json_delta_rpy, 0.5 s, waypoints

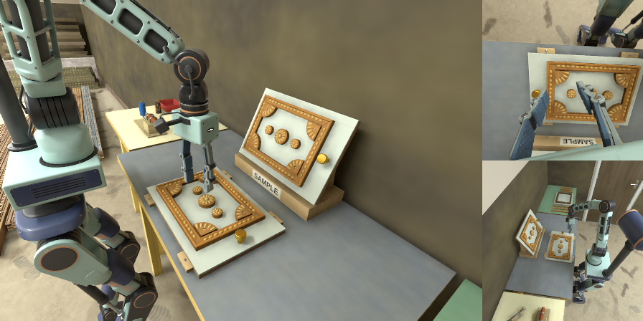R 296 -328 187, 0 0 -100, -32 95 0, 60. Base. Camera 69 -837 558, 50 71 -49, 83 -56 4

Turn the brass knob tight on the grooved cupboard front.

{"done": true}
